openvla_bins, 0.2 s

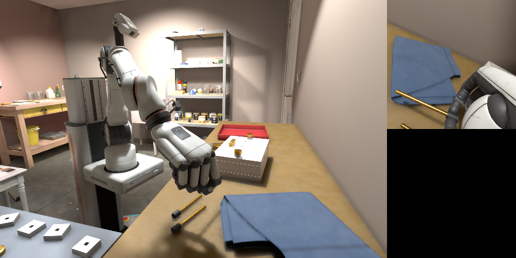R 6 163 551, 8 96 28, 79 11 -60, 1, tips 25 49 154, 26 80 156, 9 64 89, -14 61 80, -31 60 72. Base. Camera 385, -2 -97 -24

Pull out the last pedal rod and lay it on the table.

113 156 107 142 132 121 0 128 128 128 128 128 128 128 128 128 128 128 128 128 128 128 128 128 128
